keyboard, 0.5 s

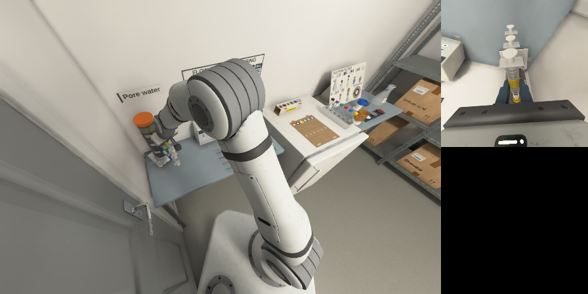R -281 561 474, -37 87 32, -65 0 -76, 20. Camera 802, 0 79 62, 100 0 0

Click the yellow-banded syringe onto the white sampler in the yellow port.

> a9 w7 x20
